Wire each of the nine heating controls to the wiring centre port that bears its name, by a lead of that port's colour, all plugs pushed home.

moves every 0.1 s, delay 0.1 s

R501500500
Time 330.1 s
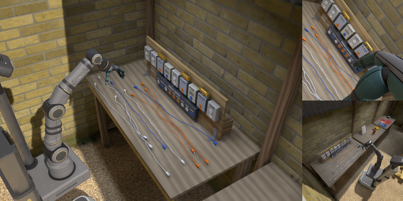C538 R450721572500600500575500566081t513490603i518589604m503590605e384722511

Rm500499500
Ri498500500m500484499
Ri496500500m500463488
Ri496500500m501452468
Ri497500500m502463463
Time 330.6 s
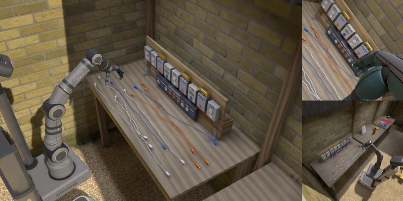C538 R450721572500600500575500566069t513490603i515589604m504554594e384722511

Rm502482472
Rm501495487
Rm500498494
Rm500500496
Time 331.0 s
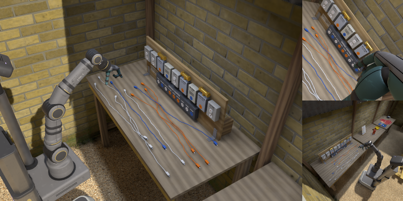C538 R450721572500600500575500566060t513490603i513589604m505536566e384722511

R501498500m500500497
R501493500e500493500
R501485500m500500499e500485500
R501477499e500478500
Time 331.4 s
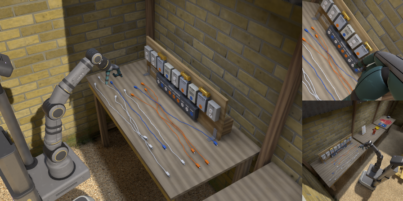C538 R450719572500600500575500566061t513489603i513589604m505536563e384719512

R501472499e503477502
R501472500e503477503
R501474500e502477502
R500476501e500476500
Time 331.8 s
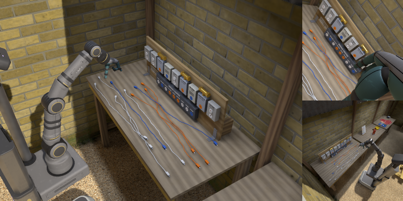C538 R450709571500600500575500566061t513489603i513589604m505536563e385711513

R500475500e500476500
R501476500e500476500
R501477500e500476500
R501477500e500476500
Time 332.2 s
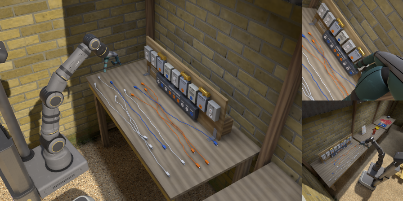C538 R450700572500600500575500566061t513489603i513589604m505536563e385702513

R501477499e499476499
R501476500e500476500
R501477500e499476499
R501481500e496475497
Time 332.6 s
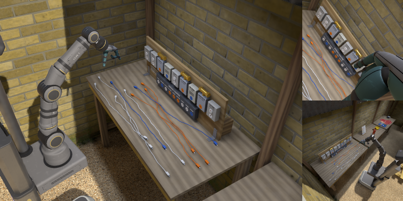C538 R450692572500600500575500566061t513489603i513589604m505536563e385695512

R501489500e495481496
hold
hold
hold
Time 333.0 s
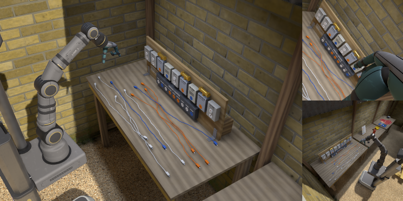C538 R450688572500600500575500566061t513489603i513589604m505536563e384688511

hold
hold
B503500499
B510502496
B521503492
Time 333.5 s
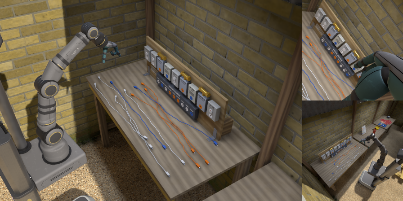C538 R451688572500600500575500566061t513489603i513589604m505536563e385688513

B533505488
B543506484
B552507480
B558508478
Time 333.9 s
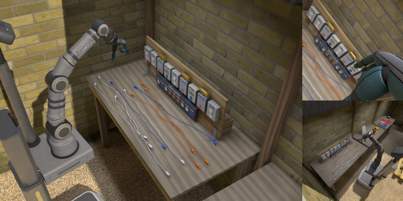C538 R466688581500600500578500562061t513489603i513589604m505536563e398688525

B563509476
B566509475
B567508475
B565508476
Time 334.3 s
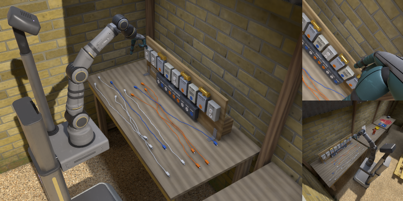C538 R491688595500600500582500557061t513489603i513589604m505536563e418688543

B561508477
B556508479
B549507482
B540506485
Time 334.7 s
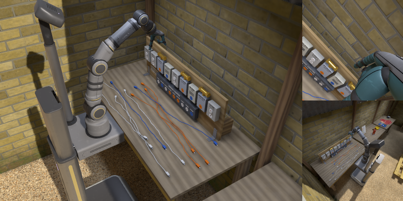C538 R513688605500600500586500551061t513489603i513589604m505536563e438688558

B529504488
B517502493
B507501497
hold
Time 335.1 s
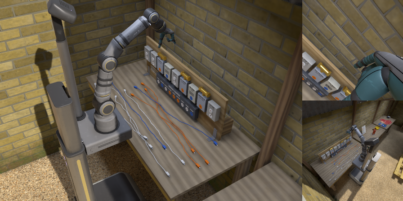C538 R522688608500600500587500549061t513489603i513589604m505536563e445688563

hold
hold
hold
R494500508499500504500t500503501i500497501
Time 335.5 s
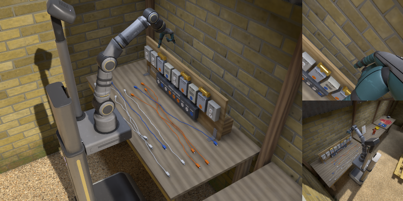C538 R521688608500600500587500549061t513489603i513589604m505536563e445688563

R485501518499499508500t500509501i499492501
R475505531498499512500t500511501i500489501
R469509538497498515500t500512500i500488500
R467517543496498516500t500511500i500490500
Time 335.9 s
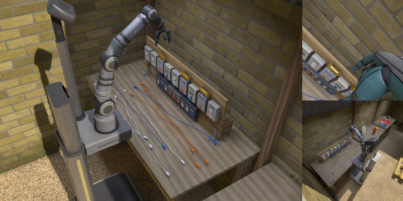C538 R512690617487599497586513550044t513500605i513577605m505536563e449689567

R469525543496498516500i500492501m500500499
R474535540497499515500t500503500i500497500m500501500
R479543536497499513500t500507500i500494500m500500499
R485549531498499510500t501515499i501486499m500500498
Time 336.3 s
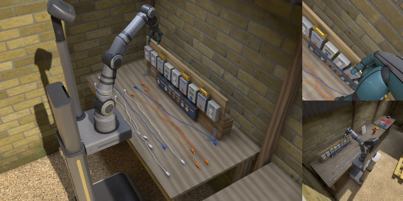C538 R501701632469595492580531551033t513508605i513570605m505537562e450691573

R489553528498499508500t500501500i500498500m500499500
R491555526499499507500t500496500i500505500m500500501
R492556525500499506500
R493556524502499505500
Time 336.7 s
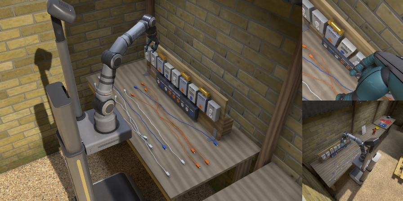C538 R497719642460591489577539551029t513511605i513568605m505536562e449691574

R493556523503500505500
R493556523505500505500
R493556523507499505500
R493556523509499504500
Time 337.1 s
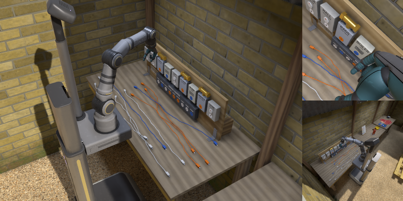C538 R493743652454588493573542554033t513508605i513571605m505537562e450692576

R493556522511499503500
R493556522512499503500
R493555522513499503500
R493556522515499503500
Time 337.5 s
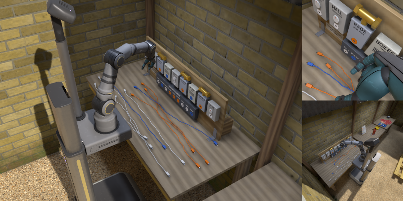C538 R490764661449586505570538561033t513508605i513571605m505537562e453694579

R493556522516500502500
R493556522517500502500
R492557522518499502500
R492557522518499503500
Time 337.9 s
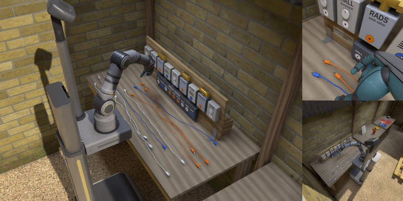C538 R487783669447582520569528567033t513508605i513571605m505537562e459697582

R492556522518499503500
R491553523518499503500
R491548525519499504500
R491542526520499504500
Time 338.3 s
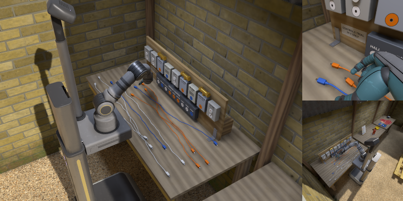C538 R482807679442572537566515574033t513508605i513571605m505537562e487722579

R491537526520499505500
R493529522518500504500
R495522517514500503500
R498512509
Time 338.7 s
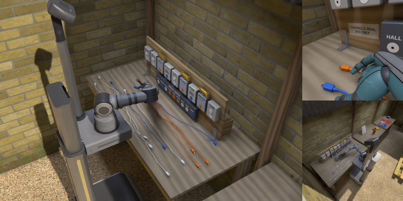C538 R478818688438559551564502576033t513508605i513571605m505537562e497756573

R500505503504500501500
hold
hold
R500500500
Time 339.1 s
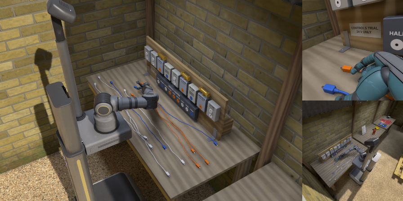C538 R478819689437557553564500577033t513508605i513571605m505537562e497761573

R499500501t500503500i500497500
R494501505t500506500i500495500
R489503509
R485505513t500505500i500495500
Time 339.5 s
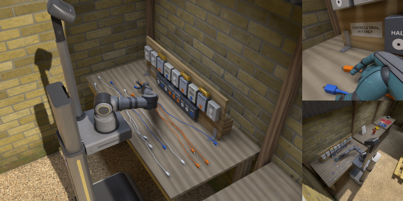C538 R476820691437557553564500577027t513512605i513567605m505537562e496762574

R484507515t500504500i500495500
R485510513t500504500i500495500
R490512509t500504500i500495500
R495512504t500504500i500495500
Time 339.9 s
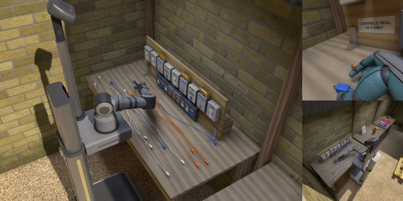C538 R471824696437557553564500577020t513517605i513561605m505537562e494767579

R498509502t500504500i500495500
Rt500504500i500495500
R500501500t500504500i500495500
Rt500505500i500495500
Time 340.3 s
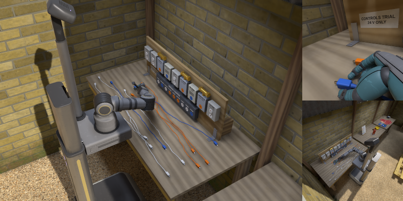C538 R470826696437557553564500577013t513521605i513556606m505537562e493769580

Rt500505500i500495500
Rt499505500i500495500
Rt499505500i500494500
R500496499t499505500i500494500
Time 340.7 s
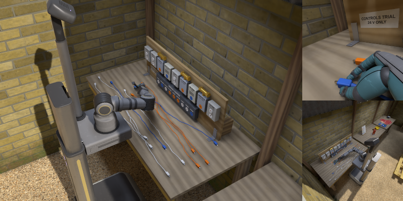C538 R470826696437557553564500577005t513526605i513551606m505537562e493769580

R500493499t499502499i500497499
R501486499t500506498i501493497m500500498
R501481499t501505498i501495498m500500497
R500476499t501508498i501494498
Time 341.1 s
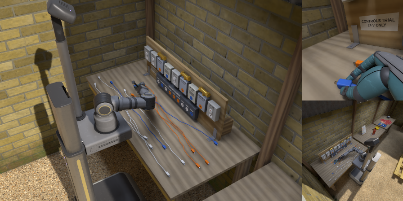C538 R470822696437557553564500576004t512526605i513549605m505537561e494766579

R500477500m500500497
R500484500m500500497
hold
R500498499
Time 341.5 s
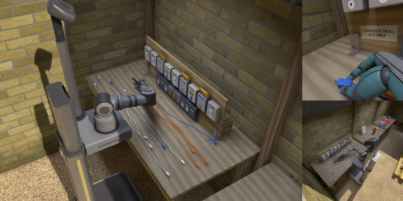C538 R470816696437557553564500576004t513527605i513549606m505537558e495760579

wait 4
R501499499
hold
hold
hold
R505492492500504500500
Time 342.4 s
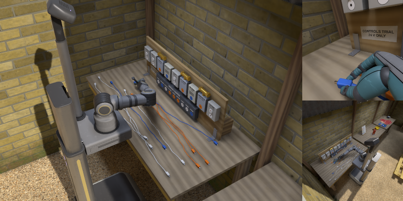C538 R470816696437557553564500577004t513527605i513549606m505537557e495760579

R510483482500509500500
R517473471500515500500
R521468464499518500500
R524465460499521500500t502507498i501493498m500500499e506492456
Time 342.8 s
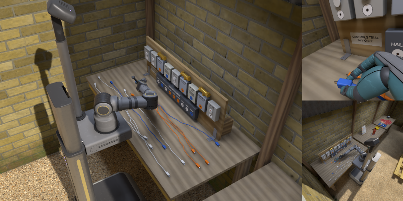C538 R476808687447557562576500565004t513527605i513549606m505537557e498759567

R525465459499521500500t502508498i501492498m500500498e503492457
R525468458500522500500t502510497i501491497e501491457
R526472457500522500500t501511497i501490497m500500498e498492462
R527477456500522500500t501512497i502489496m500500498e496492463
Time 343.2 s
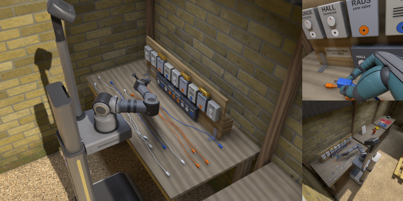C538 R486796672466558574591500541003t514527605i513549606m505537555e499755551

R528480456499522501500i502488496e494494466
R529486455499522501500t501512496m500501498
R531490455499522500500
R532496454499522500500e490497468
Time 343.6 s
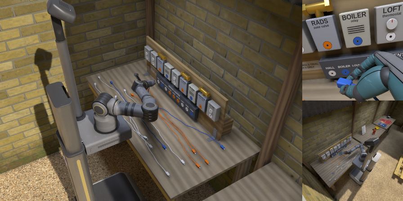C538 R498790656488559580599501514003t514527605i513549606m505538553e497753538

R533499454499522500500e489500469
R533504453499522500500e487503473
R533506453499522500500e487504474
R534508453500522500500
